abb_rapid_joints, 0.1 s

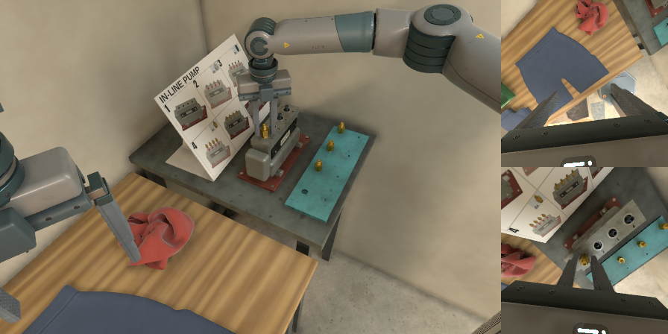R joints 97 7 -103 57 -78 84 -111, 749 -30 171, 0 0 -100, -36 -93 0, 31. L joints -2 122 17 118 125 -87 33, 411 437 394, 0 0 -100, 0 -100 0, 128. Torso joints 743. Base. Camera 150 325 752, 62 -31 -72, -50 -87 -5
T_ROB_R: MoveAbsJ [96.8,7.1,-102.9,56.7,-77.7,83.6,-110.7], vmax, fine, tool0;
T_ROB_R: g_MoveTo 31.4;
T_ROB_L: MoveAbsJ [-1.7,122.4,17.5,118.3,125.3,-86.7,33.0], vmax, fine, tool0;
T_ROB_L: g_MoveTo 128.0;
Set_torso [742.8];
Set_base [0.0,0.0,0.0];

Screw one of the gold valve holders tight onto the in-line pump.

T_ROB_R: MoveAbsJ [96.1,7.0,-101.4,56.3,-79.1,84.6,-135.7], vmax, fine, tool0;
Set_base [0.0,-0.1,0.0];
